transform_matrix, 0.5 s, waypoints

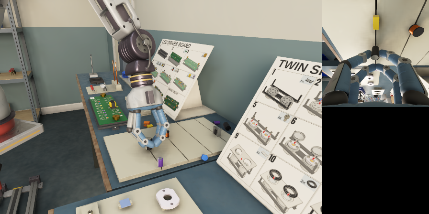R 404 -498 45, -24 -24 -94, 71 -70 0, 13, tips 18 -14 146, 18 15 146, -18 7 143, -18 -5 143. Base. Camera -45 -692 339, 87 32 -37, 35 -94 0
matrix: 0.661 0.710 -0.245 0.404 0.667 -0.704 -0.242 -0.498 -0.344 -0.003 -0.939 0.045; gripper: 0.013; thumb: 0.018 -0.014 0.146; index: 0.018 0.015 0.146; middle: -0.018 0.007 0.143; ring: -0.018 -0.005 0.143
base: 0.000 0.000 0.000

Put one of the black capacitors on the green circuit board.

matrix: 0.660 0.710 -0.244 0.457 0.667 -0.704 -0.243 -0.440 -0.344 -0.003 -0.939 0.095; gripper: 0.000; thumb: 0.018 0.000 0.140; index: 0.018 -0.007 0.136; middle: -0.018 -0.004 0.138; ring: -0.018 0.007 0.137
